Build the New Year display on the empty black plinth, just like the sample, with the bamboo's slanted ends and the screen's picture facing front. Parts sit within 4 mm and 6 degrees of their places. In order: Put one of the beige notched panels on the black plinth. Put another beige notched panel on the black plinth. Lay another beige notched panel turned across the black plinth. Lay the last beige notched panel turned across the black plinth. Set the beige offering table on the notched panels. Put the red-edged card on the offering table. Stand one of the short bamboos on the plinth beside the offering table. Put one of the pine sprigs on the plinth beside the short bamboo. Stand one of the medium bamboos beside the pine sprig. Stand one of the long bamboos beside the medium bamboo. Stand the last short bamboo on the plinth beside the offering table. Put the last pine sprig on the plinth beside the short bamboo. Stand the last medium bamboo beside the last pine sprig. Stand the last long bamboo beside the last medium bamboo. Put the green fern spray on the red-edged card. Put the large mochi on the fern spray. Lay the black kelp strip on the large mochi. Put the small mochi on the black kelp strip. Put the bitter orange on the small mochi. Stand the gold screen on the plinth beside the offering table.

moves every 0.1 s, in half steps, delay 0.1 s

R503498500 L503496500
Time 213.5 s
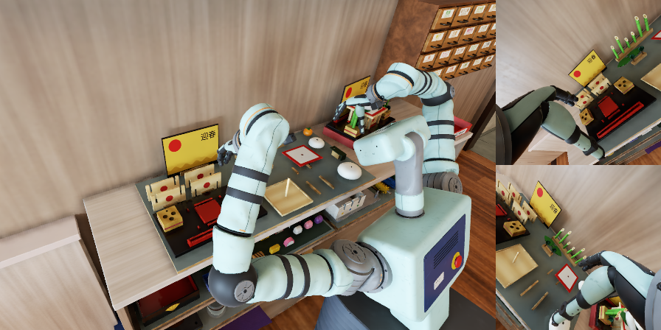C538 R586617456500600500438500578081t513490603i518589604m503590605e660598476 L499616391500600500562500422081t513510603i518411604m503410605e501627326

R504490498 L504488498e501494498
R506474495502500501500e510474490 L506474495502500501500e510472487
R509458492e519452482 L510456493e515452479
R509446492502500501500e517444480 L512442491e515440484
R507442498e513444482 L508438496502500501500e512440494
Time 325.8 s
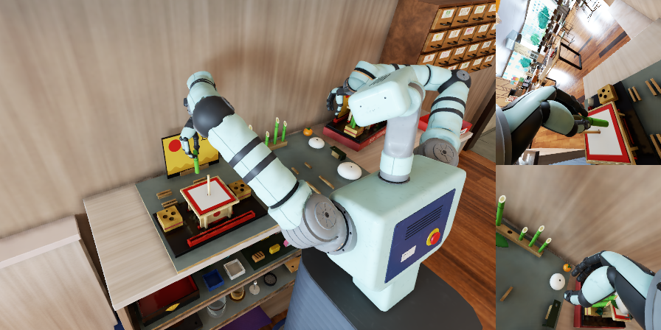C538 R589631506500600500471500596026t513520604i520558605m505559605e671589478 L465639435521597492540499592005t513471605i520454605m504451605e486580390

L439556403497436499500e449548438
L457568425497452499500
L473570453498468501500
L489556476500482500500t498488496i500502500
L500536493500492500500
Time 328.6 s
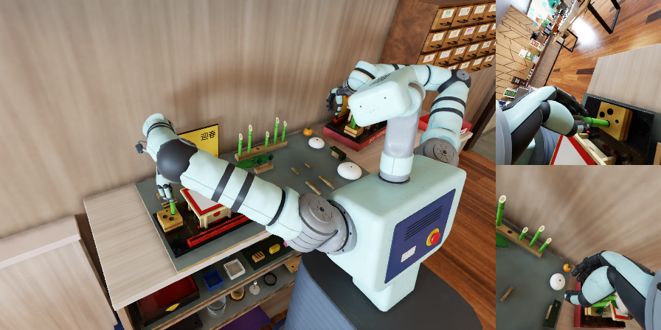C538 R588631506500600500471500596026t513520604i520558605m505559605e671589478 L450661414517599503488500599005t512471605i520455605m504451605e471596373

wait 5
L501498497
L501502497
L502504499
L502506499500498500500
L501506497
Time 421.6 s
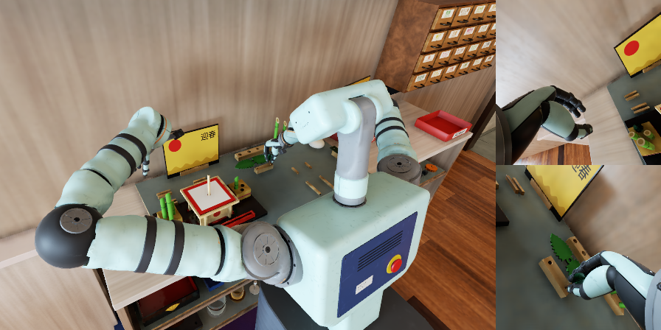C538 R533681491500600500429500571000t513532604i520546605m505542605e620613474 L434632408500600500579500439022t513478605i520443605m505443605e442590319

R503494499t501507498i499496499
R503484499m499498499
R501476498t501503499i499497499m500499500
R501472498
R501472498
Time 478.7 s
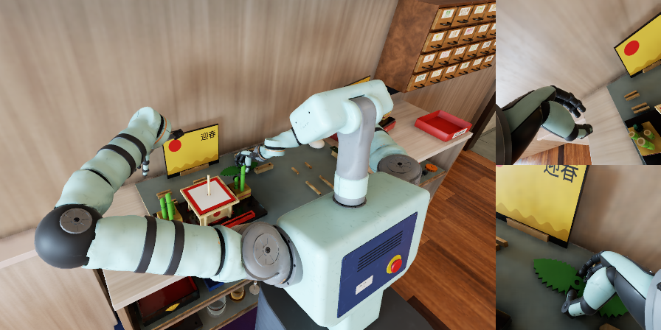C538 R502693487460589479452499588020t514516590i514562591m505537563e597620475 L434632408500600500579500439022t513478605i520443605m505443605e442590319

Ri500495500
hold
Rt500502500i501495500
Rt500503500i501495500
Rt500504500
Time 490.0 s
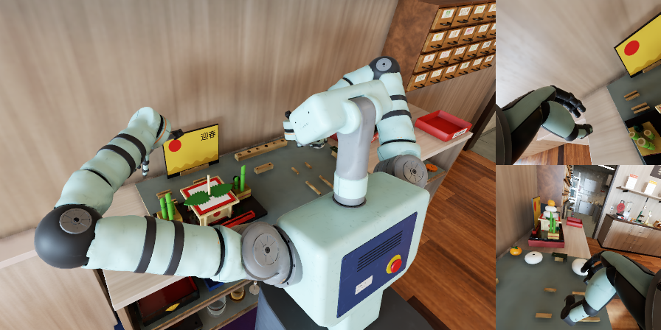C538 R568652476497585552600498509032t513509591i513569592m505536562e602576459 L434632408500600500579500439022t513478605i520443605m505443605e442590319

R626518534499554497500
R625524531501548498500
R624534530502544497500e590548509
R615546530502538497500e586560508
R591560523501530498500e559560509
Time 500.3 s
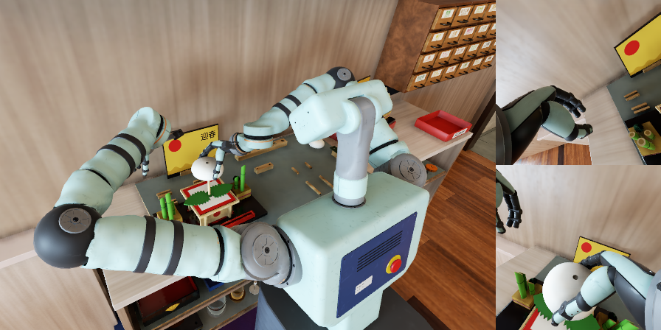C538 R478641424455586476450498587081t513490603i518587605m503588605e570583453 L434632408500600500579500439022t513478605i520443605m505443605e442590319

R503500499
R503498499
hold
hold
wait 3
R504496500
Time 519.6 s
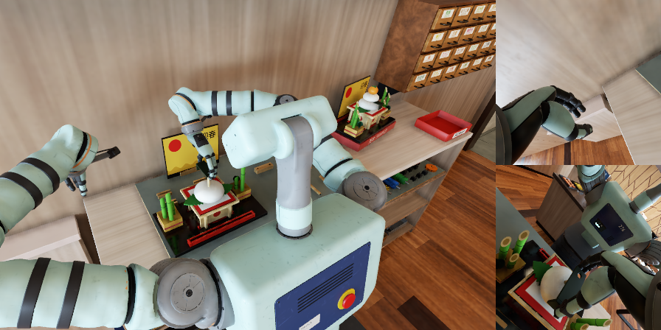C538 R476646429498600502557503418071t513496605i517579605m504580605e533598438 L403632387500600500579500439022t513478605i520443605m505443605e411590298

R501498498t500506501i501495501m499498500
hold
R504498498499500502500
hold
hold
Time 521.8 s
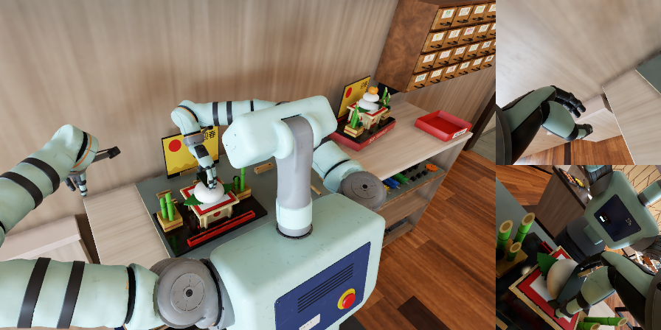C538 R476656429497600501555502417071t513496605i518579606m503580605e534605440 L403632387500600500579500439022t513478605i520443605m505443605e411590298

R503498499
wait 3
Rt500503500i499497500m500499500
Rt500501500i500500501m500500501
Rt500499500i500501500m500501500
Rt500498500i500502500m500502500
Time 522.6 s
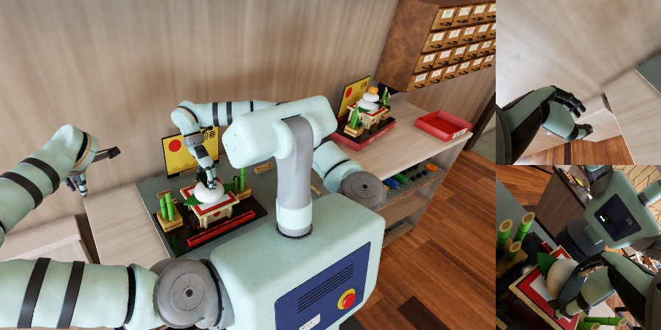C538 R476656429497600500555502417072t513496605i518580606m503580606e533605440 L403632387500600500579500439022t513478605i520443605m505443605e411590298

Rt500498500i500502500m500503500
Rt500498500i500503500m500504500
Rt500497499i500506499m500508500
hold
Ri500504499m501504500
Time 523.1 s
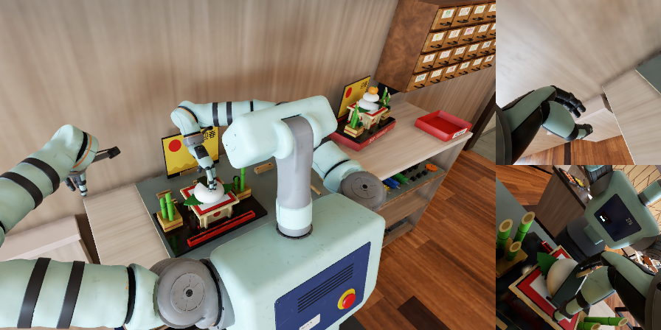C538 R476656429497600501555502417081t513492604i518586605m503587606e533605440 L403632387500600500579500439022t513478605i520443605m505443605e411590298

hold
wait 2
R505486499500498500500m500499500
R505464499
R516444512500494500500
R537432531500486500500
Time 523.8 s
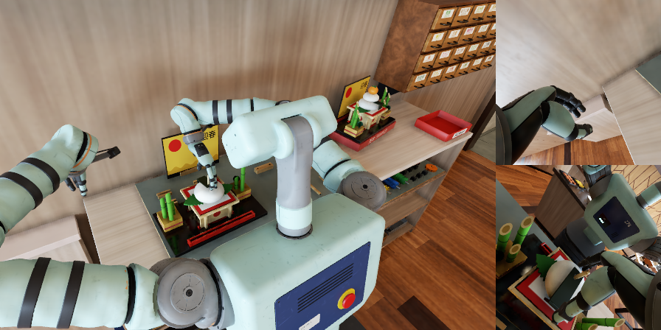C538 R476653429497600501556502417081t513491604i518588605m504588606e534603440 L403632387500600500579500439022t513478605i520443605m505443605e411590298

R561440554500476500500
R583464577500466500500
R594488588501460498500
R596506589501454498500
R594514588501448498500
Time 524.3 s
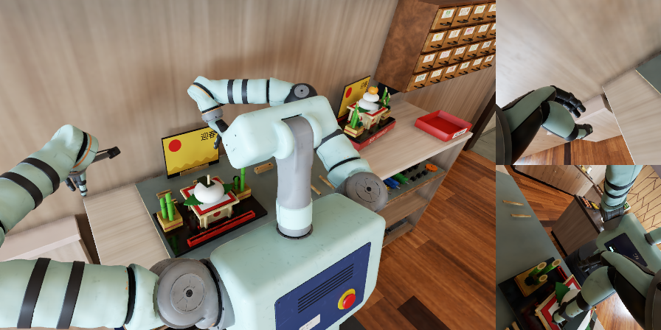C538 R493641446496600499575503434081t513491604i518588605m504588606e545590441 L403632387500600500579500439022t513478605i520443605m505443605e411590298

R594518588502444497500
R596522589502438497500
R596522589502436497500
R596522589504434498500
R596522589503432499500
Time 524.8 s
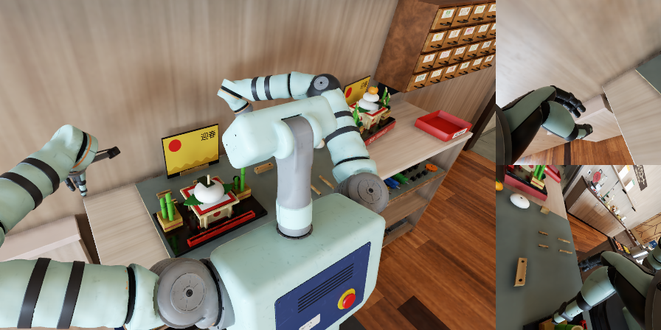C538 R519647470498600498599502483081t513491604i518588605m504588606e560584443 L403632387500600500579500439022t513478605i520443605m505443605e411590298

R596522589503430499500
R594522588503430499500
R594522588503432499500
R594522588503432499500
R593524590504434500500e597548504
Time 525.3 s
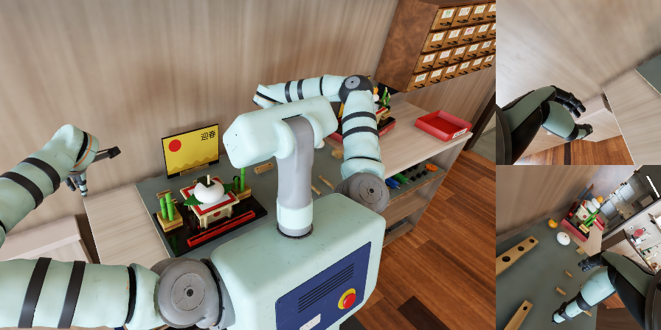C538 R545653495499600497589502546081t513491604i518588605m504588606e583585444 L403632387500600500579500439022t513478605i520443605m505443605e411590298

R593522590504438500500
R596522589504444500500
R594524588503446502500
R592530584503452502500
R590540583504458500500
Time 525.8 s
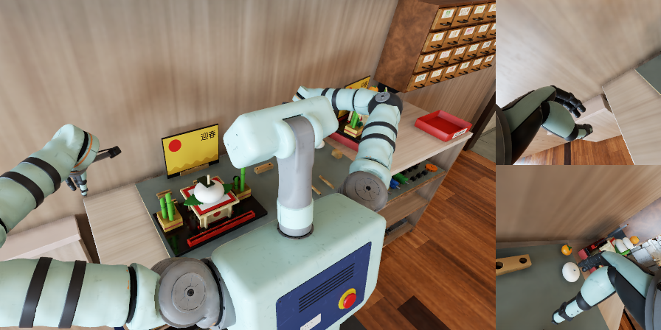C538 R571661519500600498549502587081t513491604i518588605m504588606e606597443 L403632387500600500579500439022t513478605i520443605m505443605e411590298

R576550572504466500500
R558558555503474502500
R538556534503484502500
R520544514504490500500
R506528501
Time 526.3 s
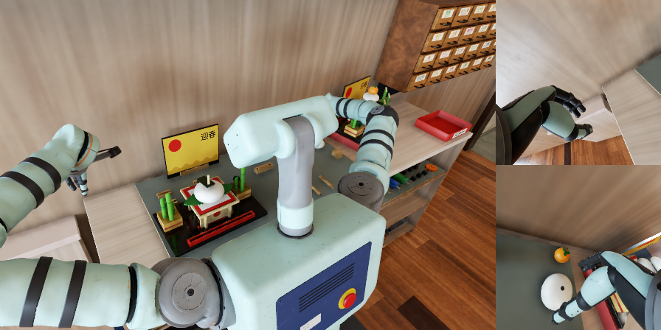C538 R589675537500600498523502597081t513491604i518588605m504588606e607608446 L403632388500600500579500439022t513478605i520443605m505443605e411590298

R501510498
R499500497
hold
hold
hold
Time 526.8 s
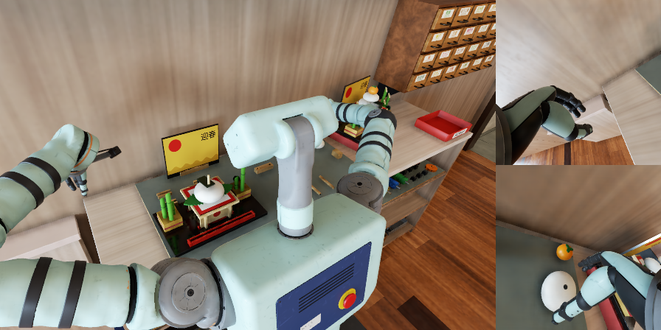C538 R590679537500600500521500598081t513491604i518588605m504588606e607611447 L403632387500600500579500439022t513478605i520443605m505443605e411590298

hold
R499496497
R498496496
R495496497
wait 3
R500506496500496500500
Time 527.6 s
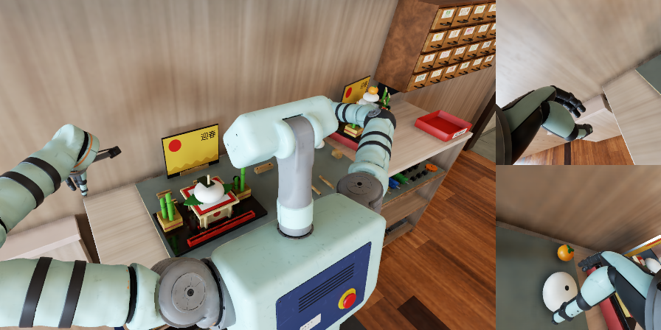C538 R589679537500600500521500598081t513491604i518588605m504588606e606611447 L403632387500600500579500439022t513478605i520443605m505443605e411590298

R501520494500494500500
R502528497500496500500
R501530498
R499526497500498500500
R499516497
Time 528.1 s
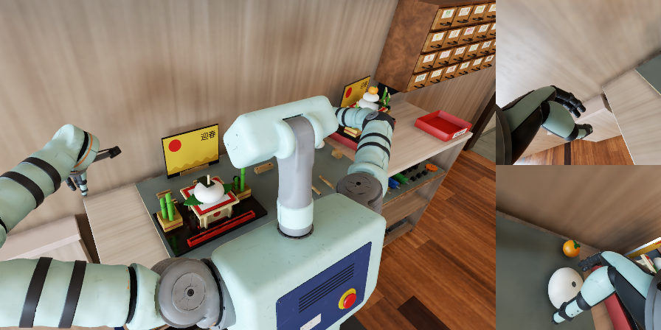C538 R589686537500600500518500598081t513491604i518588605m504588606e606614448 L403632387500600500579500439022t513478605i520443605m505443605e411590298

R500504496
hold
hold
Rt499506501i500497501m500498500
Rt499508501i500495501m500496500
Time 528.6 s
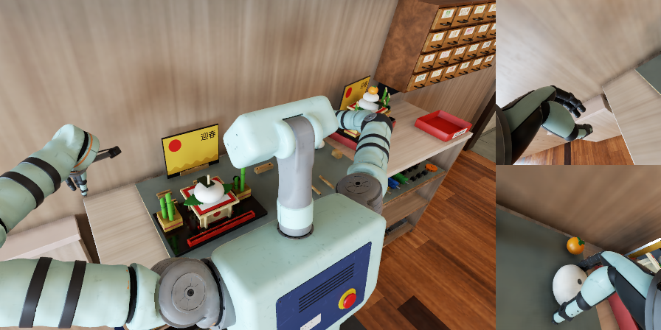C538 R589688537500600500517500599081t513491604i518588605m504588606e606615448 L403632387500600500579500439022t513478605i520443605m505443605e411590298

Rt500508501
Rt500505500i500496500m500496500
Rt500504500i500496500m500496500
Rt500504500i500496500m500496500
Rt500502500i500496500m500496500
Rt500499500i500496500m500496500
Rt500501500i500501500m500501500
Rt500507501i500499501m499500500
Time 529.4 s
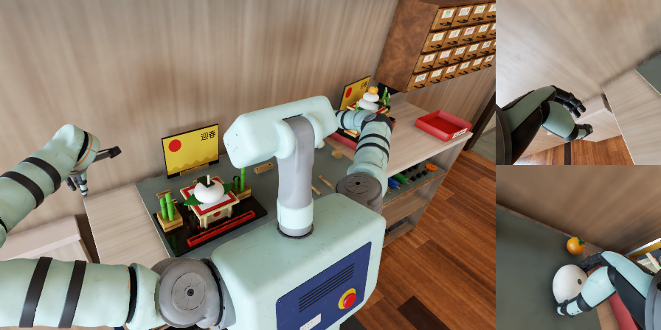C538 R589688537500600500517500599067t513500604i518578605m504580606e606615448 L403632387500600500579500439022t513478605i520443605m505443605e411590298

Rt500513501i500496501m500499500
Rt500514501i500492501m500496500
Rt500512500m500495500
R501490498i500492500
R501484498
R499486497
hold
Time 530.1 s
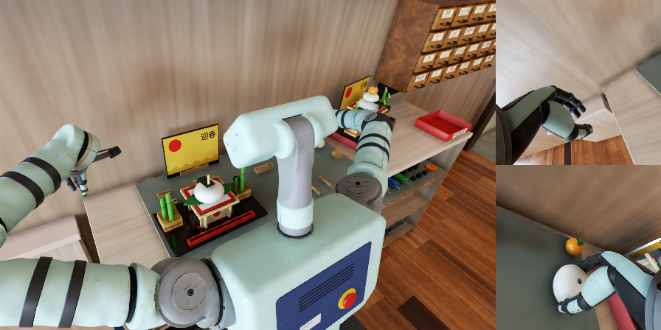C538 R589687537500600500517500599064t513503605i518579606m503580606e606614448 L403632388500600500579500439022t513478605i520443605m505443605e411590298

R499494497
hold
hold
R499472495
R494446490
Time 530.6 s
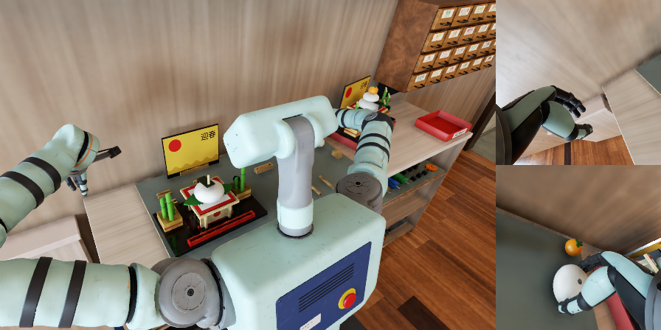C538 R589686537500600500517500599064t513503605i518579605m503580606e606614448 L403632388500600500579500439022t513478605i520443605m505443605e411590298

R477424472
R457412451
R438418431e520448474
R425434419498502499500
R416448411
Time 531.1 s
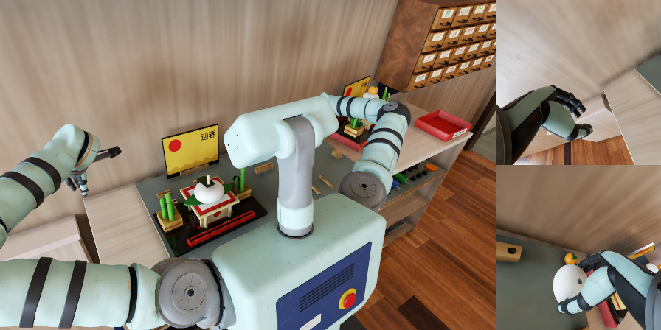C538 R578666525500600501517500598064t512503605i518579605m503580605e612602442 L403632387500600500579500439022t513478605i520443605m505443605e411590298

R412456409
R413464407
R410468405
R411470403
R411470403498502499500e453468512
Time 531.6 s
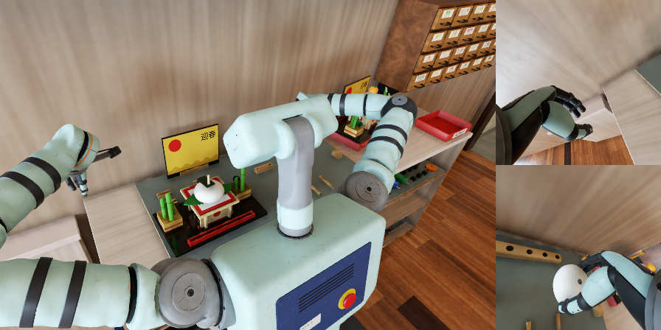C538 R553656501500600501518499598064t512503605i518579605m503580605e613596439 L403632387500600500579500439022t513478605i520443605m505443605e411590298

R410470405e441464514
R410470405e432464513
R411472403e422462510
R412472404498500499500
R412472404
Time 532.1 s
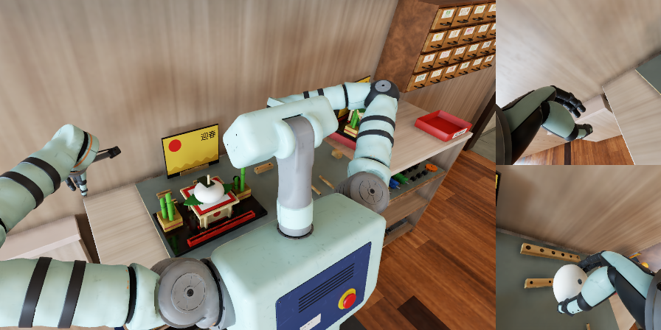C538 R528649475501600501519499598064t512503605i518579605m503580605e598586441 L403632387500600500579500439022t513478605i520443605m505443605e411590298

R410470405497502498500t502512500i498492501m501496500
R410470405
R412472404
R412472404
R412472404
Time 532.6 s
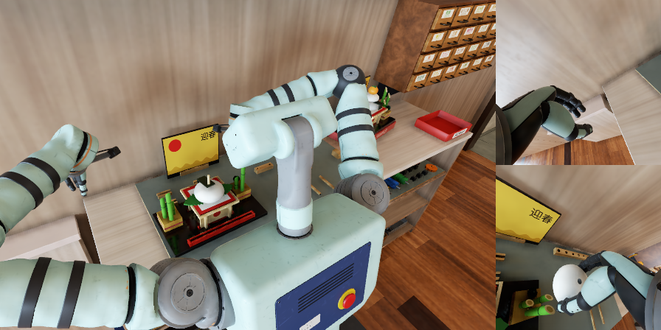C538 R503642450503600500520500598064t514503605i517579606m504580606e571576439 L403632387500600500579500439022t513478605i520443605m505443605e411590298

R414472405t499511500i500492501
R417474409
R429490423
R445508440
R468520463499500502500
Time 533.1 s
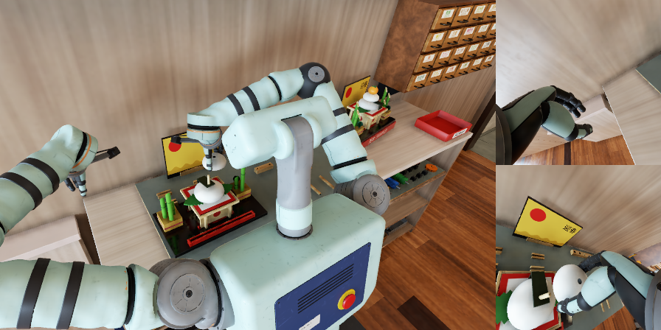C538 R481637427503600500520500598064t513503605i517579606m504580606e545572428 L403632387500600500579500439022t513478605i520443605m505443605e411590298

R490526485
R502518497
R503506499
hold
hold
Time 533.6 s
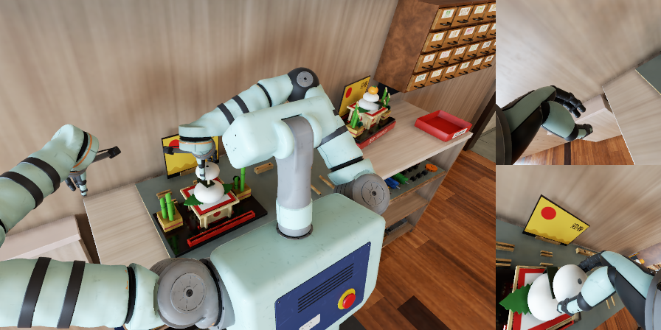C538 R478642424502600499520500598064t513503605i517579606m504580606e538575426 L403632387500600500579500439022t513478605i520443605m505443605e411590298

hold
hold
hold
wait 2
R507498500
hold
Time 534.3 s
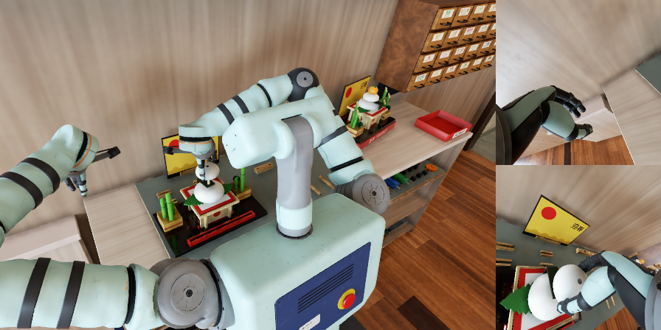C538 R478642424502600499520500598064t513503605i517579606m504580606e538575426 L403632387500600500579500439022t513478605i520443605m505443605e411590298

hold
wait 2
R504498500502500501500
R504500500
R504502500
R503506499
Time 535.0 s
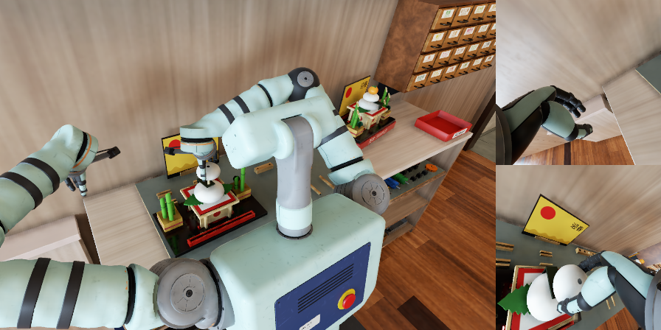C538 R478643424502600500520500598064t513503605i517579606m504580606e539575426 L403632387500600500579500439022t513478605i520443605m505443605e411590298

R503510499
R503516499
R503522499
R503528499t499511500i501492501m500496500
R503530499
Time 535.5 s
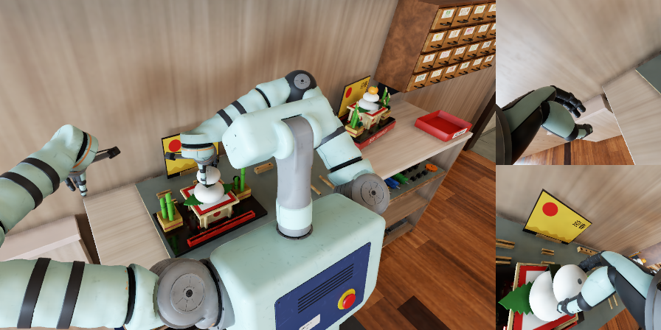C538 R478648424502600500520500598064t513503605i517579606m504580606e537577427 L403632387500600500579500439022t513478605i520443605m505443605e411590298

R504522498
R504514498
R503508499
hold
hold
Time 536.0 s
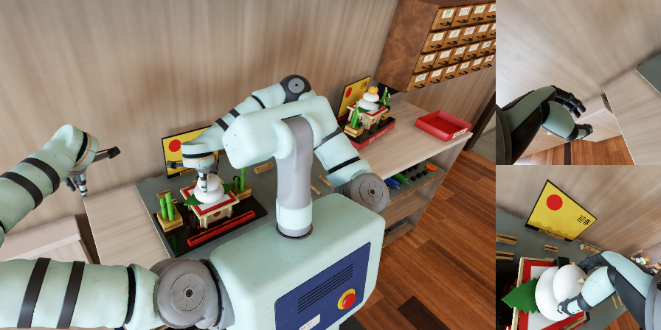C538 R478654424502600500520500598064t512503605i518579606m504580605e535581429 L403632387500600500579500439022t513478605i520443605m505443605e411590298

hold
hold
R503498499t500506500i500496500m500498500
Rt500499500i500499500m500499500
Ri500501500m500501500
Rt500499500i500502500m500502500
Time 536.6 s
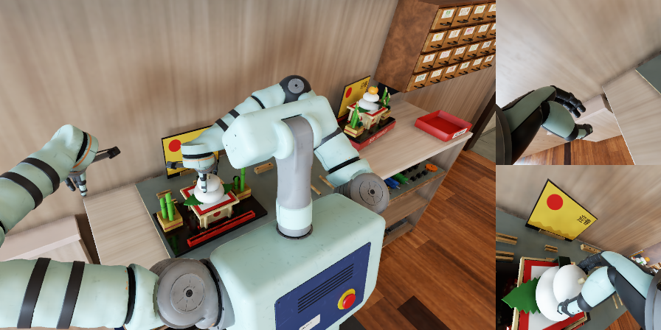C538 R478654424502600500520500598065t512502605i518579606m504580605e535581429 L403632387500600500579500439022t513478605i520443605m505443605e411590298

Rt500499500i500503500m500503500
Rt500498500i500503500m500503500
Rt500492500i500506499m500506500
Rt501492499m500504500
Ri499503499m500503500
hold
Rt500498500i499501500
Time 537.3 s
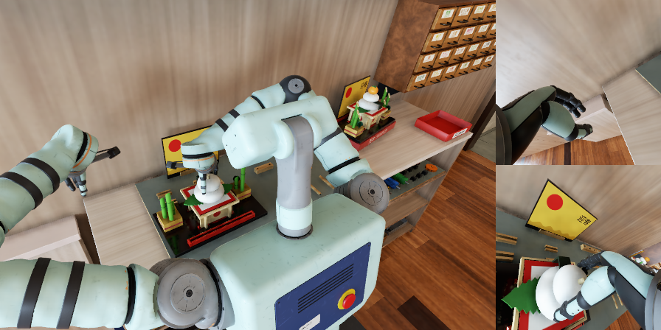C538 R478654424502600500520500598081t512493604i518586605m504587606e535581429 L403632387500600500579500439022t513478605i520443605m505443605e411590298

Rt500499500i500501500
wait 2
R503486499e502502504
R503464499
R506450501t500508501i500495501m500495500
R510446506t500513501i500489501m500490500
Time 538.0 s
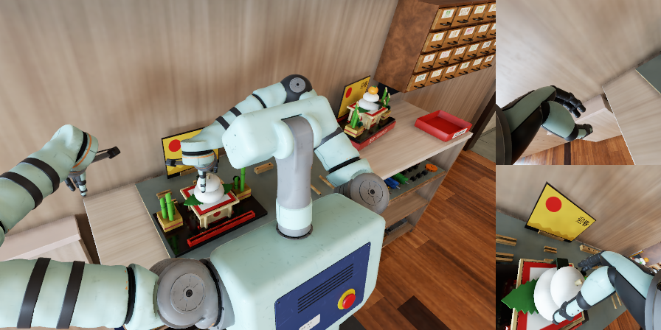C538 R478651424502600500520500598081t512491604i518587605m504587606e536580429 L403632387500600500579500439022t513478605i520443605m505443605e411590298

R519450518i500489500m500489499
R533460538t500503500i500492500m500495500
R551476563t500502500i500498500m500495500
R570492583502502501500t500502500m500499500
R579506595t500507500i500498500m500497500
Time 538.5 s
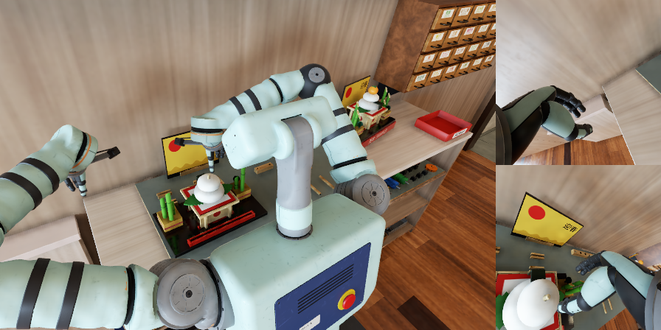C538 R485640433502600500520500598061t513502605i518575606m504577605e548573431 L403632387500600500579500439022t513478605i520443605m505443605e411590298

R581514599500500500500t500499500i500502500m499500500
R583518600t500503500i500499500m500498500
R582518597t500498500m500499500
R580518596t500502500i500500499
R581518599502502501500t500507500i500497500m500498500
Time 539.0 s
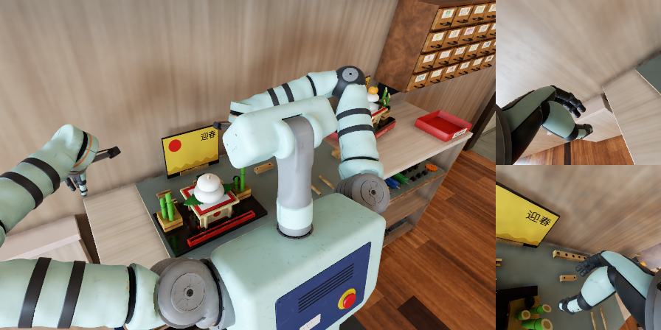C538 R507644460501600499521501598056t513506605i518575606m504574605e574578440 L403632387500600500579500439022t513478605i520443605m505443605e411590298

R583518600t501512499i500494500m500496499
R581518599t500497500i500499500m500501500
R581518599i500502500m500502500
R581518599
R580518601502500501500
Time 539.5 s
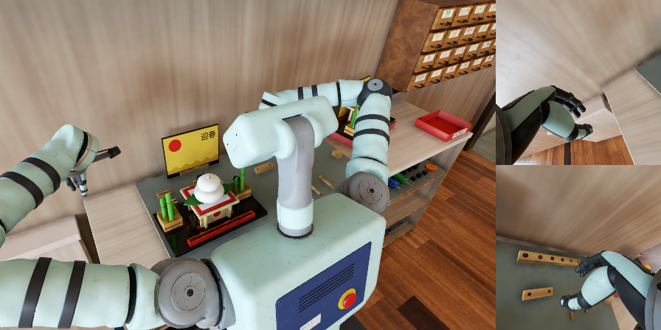C538 R530650487501600499522501598052t513508605i518572606m504573605e595587443 L403632387500600500579500439022t513478605i520443605m505443605e411590298

R581518599
R581518599
R578520600
R578526597502502501500
R575536593
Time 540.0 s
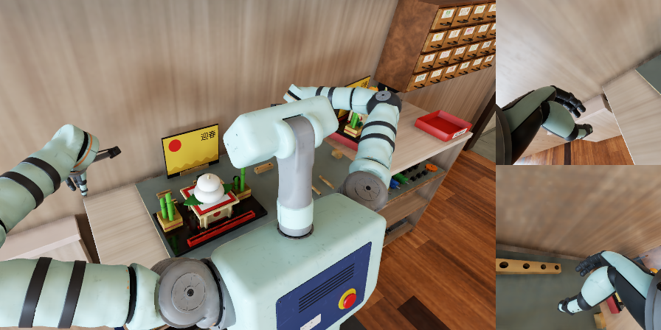C538 R553656515500600498521501598058t512504605i518574606m504574605e603596444 L403632387500600500579500439022t513478605i520443605m505443605e411590298

R563546581
R546556560
R527556537
R511544516
R502526504
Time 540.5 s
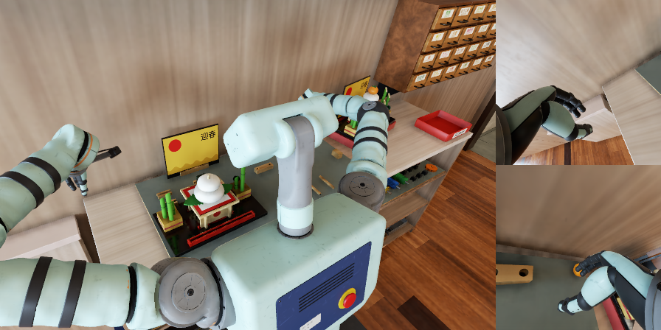C538 R569670534500600498522502597058t512504605i518574606m504574605e600606449 L403632388500600500579500439022t513478605i520443605m505443605e411590298

R498510499
hold
hold
hold
hold
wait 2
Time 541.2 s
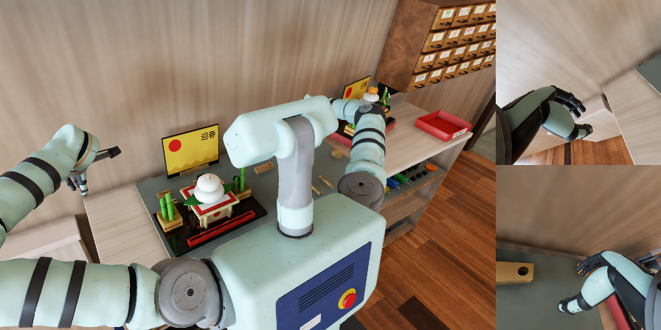C538 R569675535500600499522501597058t512504605i518574606m504574605e599608449 L403632387500600500579500439022t513478605i520443605m505443605e411590298

R498496496
R496496495
hold
hold
hold
B500497500
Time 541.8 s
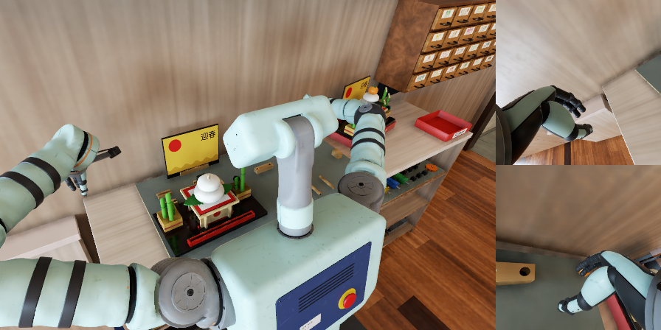C538 R568674535500600499522501597058t512504605i518574606m504574605e599608449 L403632387500600500579500439022t513478605i520443605m505443605e411590298

B501485500
B502470501
B503459501
B504454500
B503459500
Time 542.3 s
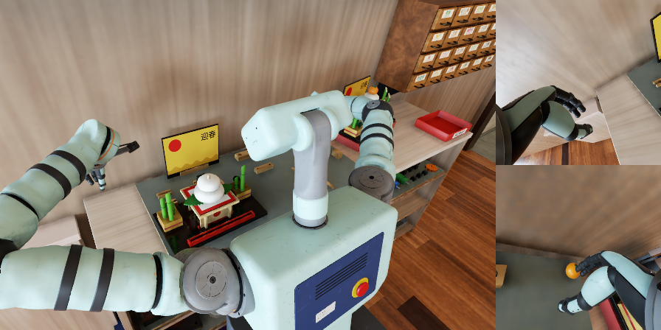C538 R579674543500600499522501598058t512504605i518574606m504574605e608608457 L414632396500600500579500439022t513478605i520443605m505443605e421590305

B502471501
B501487500
hold
hold
hold
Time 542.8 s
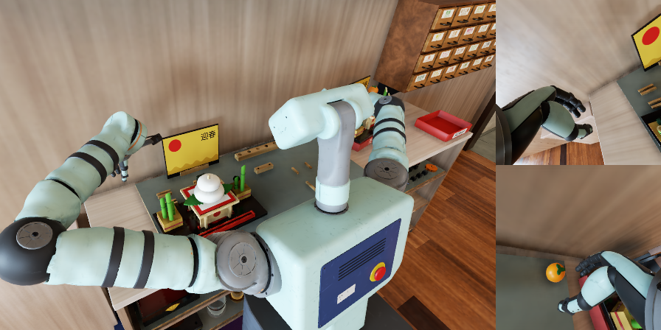C538 R587674549500600499522501598058t512504605i518574606m504574605e619608464 L422632401500600500580500439022t513478605i520443605m505443605e431591312

hold
hold
hold
hold
hold
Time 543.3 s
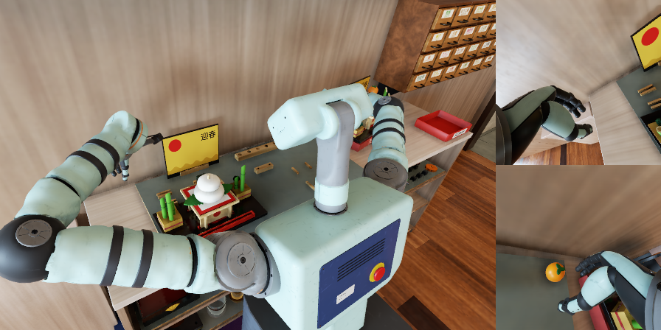C538 R588675550500600499522501598058t512504605i518574606m504574605e618608464 L423631402499600500579500439022t513478605i520443605m505443605e431590313

hold
R500476500
R496456507
R486458520
R477476531
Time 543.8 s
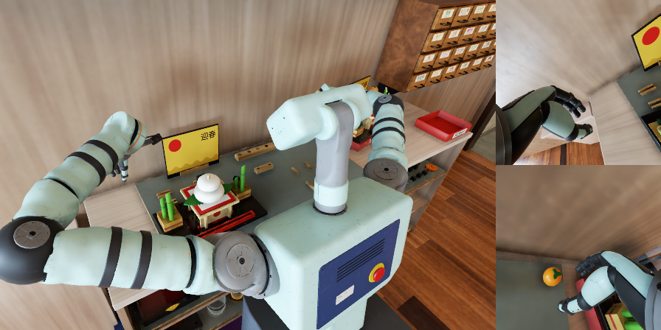C538 R587669551500600499522501598058t512504605i518574606m504574605e618607464 L423632402500600500580500439022t513478605i520443605m505443605e431590312

R476510528
R482538522
R493544512
R499534502
R499518497
